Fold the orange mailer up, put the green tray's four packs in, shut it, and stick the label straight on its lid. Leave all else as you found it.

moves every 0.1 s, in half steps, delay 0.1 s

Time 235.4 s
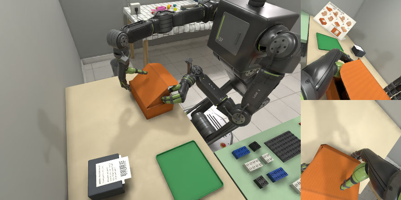C547 R484623398567572521432570478096t515487623i521606624m504607625r488607622l473602603e516576453 L516632378407529480480505598000t515462624i524447624m507448625r490457556l478458551e606645363

hold
R500500502 L502504500
Re502494498 Le506488501
R502500502e502488498 Le510478500
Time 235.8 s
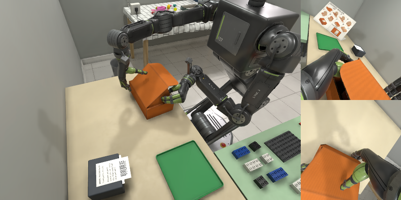C547 R484623398566572521432570478096t515487623i521606624m504607625r488607622l473602603e516576453 L516632378407529480480505598000t516462624i524447624m507448625r490457556l478458551e606645363

Re503484497 Le510470500
Re503484497 Lt496488496m499505498e510468500
R502498500e503482497 Le510468500
Re503486497 Le508474500
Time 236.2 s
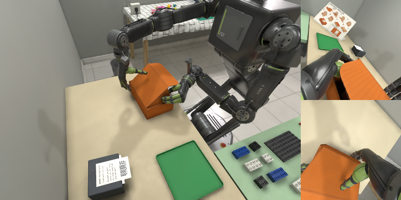C547 R484623398567572521432570478096t515487623i521606624m504607625r488607622l473602603e516572453 L516632378407529480480505598000t515461625i524447624m506448625r490457556l478458551e609637363

R502498502e503490497 Le504482499
hold
hold
hold
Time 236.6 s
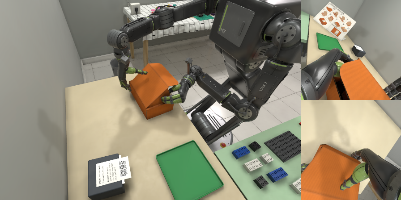C547 R484623398566572521432570478096t515487623i521606624m504607625r488607622l473602603e516570453 L516632378407529480480505598000t515461625i524447624m506448625r490457556l478458551e609635363

hold
R500496502500498500500 L496500499500504498500
R499498504 L490500500500506498500e507500503
R499498506500498500500 L487502499500508498500e512502506
R500500508e498492502 L488502501500510498500e511502502
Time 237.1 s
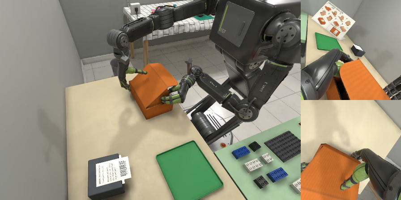C547 R483623398566572522432570478096t515487623i521606624m504607625r488607622l473602603e516570453 L515632377406529482482505598000t515461624i524446625m506448625r490457556l478458551e610635362

R502500508502498500500 L486502501500510500500
R499498506 L485500499500508500500
R499498506500498500500 L485500499500508498500
R499498506 L487500499500508498500
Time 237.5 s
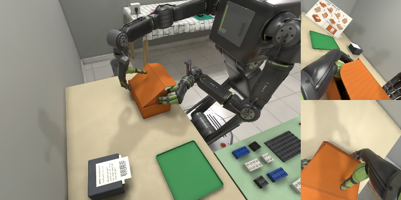C547 R483624400566571523432570477096t515487623i521606624m504607625r488607622l473602603e516569454 L512632377405529488489505599000t515461624i524446625m506448625r490457556l478458551e611635361

R501498506500498498500 L492500502500506500500
hold
R502498502500500500500
hold
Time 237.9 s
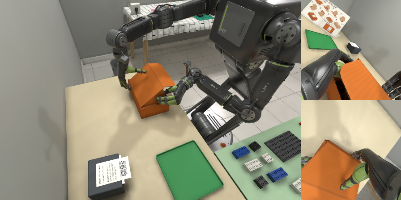C547 R483624400567571524433571477096t515487623i521606624m504607625r488607622l473602603e516569454 L510632377405529491492505600000t515461624i524446625m506448625r490457556l478458551e611634360

R502500502 Lt497491497i500502500m500504498
R506512499500496500500 Lt499497499i500501500m500501499
R511524495500492500500 Lt500501500i500499500m500499500
R512524497 Lt500503500i500497500m500497500
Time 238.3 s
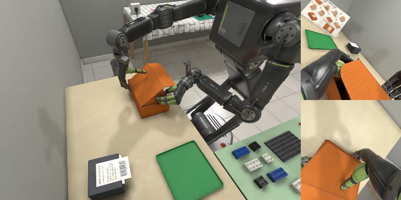C547 R483626400566571525434571475096t515487623i521606624m504607625r488607622l473602603e517571453 L510632377405529491492505600000t516462625i524446625m506447626r490457556l478458551e611634360

R511518502 L500500502t499505500i500495500m500495500
R507508505 Lt499516499i502481500m500483499r500502503l500501504
L507498505t500526500i500475501m500477500r500501503l500501503
Rt500502501 L535498519498496498500i499480500m500481500r500502506l501502505
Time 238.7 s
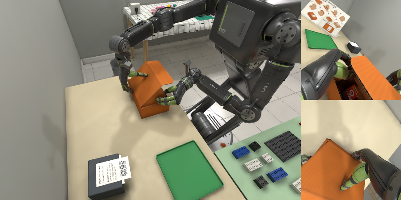C547 R485629400566571526434571474096t515486622i521606624m504607625r488607622l473602603e516572454 L510632377405530491492505600015t515468625i524438625m506440625r490457557l478459552e611634360

L563500533495494497500i499489500m500486500r500501504l500500503
Rt499503501 L563496525496506493500l500500503e537502492
L546494504497524484500r500500502l500500502
Rt499503501 L532490478496538474500r500500502
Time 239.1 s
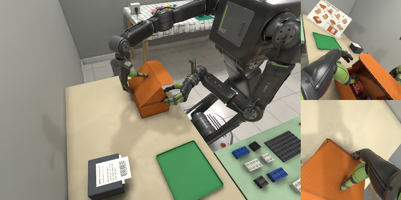C547 R485629400566571526434571474096t515487623i521606624m504607625r488607622l473602603e516572454 L521632382406534493495508600058t515490625i524417626m506417625r490459563l478460557e619635358

L523490464496546466500r500500502l501500501
Rt500504501 L514484462496544464500r500500502l501500501e517446392
L506480464495536468500e499444406
L503480467495530468500l500501501e493446422
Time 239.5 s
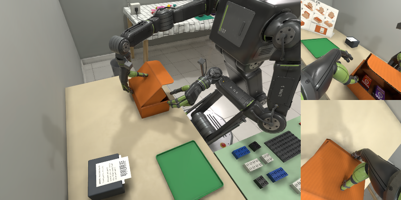C547 R485629400566571526434571475096t514488623i521606624m504607625r488607622l473602603e516572454 L526631376419555519528508596059t515490625i524416626m506417625r490459565l479460558e623624337

L498478466495528466500e484442428
L484452465486532466500e458432430
L472426465478536464500e430426436
L478414484473538463500e414430454
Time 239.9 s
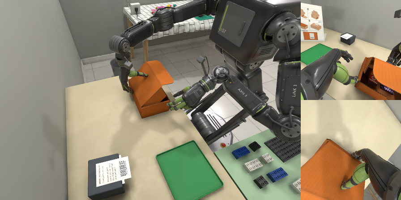C547 R485629400566571526434571475096t515488623i521606624m504607625r488607622l473602603e516572454 L525626369437572529548506588059t515490625i524416626m506417625r490459566l478461559e619615325

L492414510471540463500e404438474
L509426547471542463500e388452503
L523442577471540463500e375458526
L535460591474536465500e378446531
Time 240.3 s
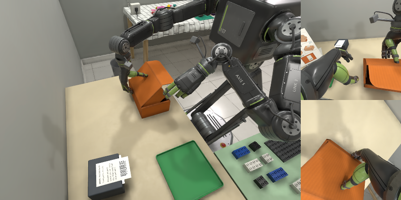C547 R485629400566571526434571475096t515488623i521606624m504607625r488607622l472603603e516573454 L525608373472593525575506566059t515490625i524416626m506416625r490459566l478461559e592599322

L540472596477534468500e385418528
L532482595477532470500e390394531
L509490596477534468500e392390551
Rt501501500 L487496597480528474500e405400562
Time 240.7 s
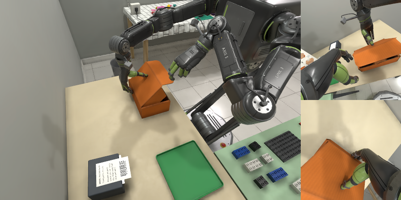C547 R485629400566571526434571475096t515489623i521606624m504607625r488607622l472603603e516572454 L532604389495599512588499547059t515490625i524416626m506416625r490459566l478461559e573585327

L478506595491514486500e427418566
Rt501502500 L478520585e448452563
L484542573e464496559
Rt500504500 L488556554500500502500e478522546
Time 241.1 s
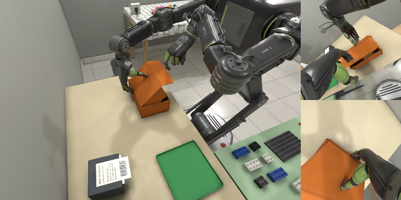C547 R485629400566571526434571474096t516488623i521606624m504607625r488607622l472603603e516572454 L529606408508600502593491536059t515490625i524416626m506416625r490459566l478461559e556568341

L491566525497500507500
L493562504495500515500
Rt499500501 L495554497494502520500
Rt499497501 L493544495493500522500
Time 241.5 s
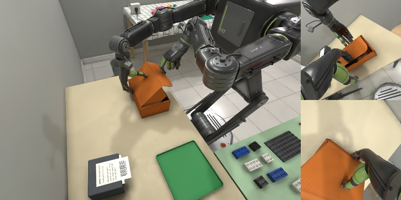C547 R485629400566571526434571474096t516492623i521606624m504607625r488607622l472603603e516573454 L526619415503600500593497536059t515490625i524417626m506416625r490459566l478461559e554573347

Rt500496500 L486540493491500525500i499499500
L484536493491500525500
Rt500499500 L482532494491500523500
L482526492490500521500e498506509
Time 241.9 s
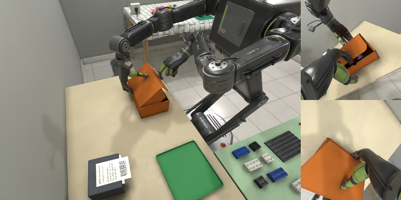C547 R485629400566571526434570474096t515488623i521606624m504607625r488607622l472603603e516573454 L523628413486599494592515535058t515490625i523417626m506417625r490459566l478461559e554578349

R504500501498500502500i500499500 L484524491492500520500m500498501e498504509
R507502503497500507500e491502525 L488524494494500518500i501500500m500497501
R509504504495500513500m501498500e482502541 L500530500495500513500
R513504505494500518500 L507530503496498511500m500496500
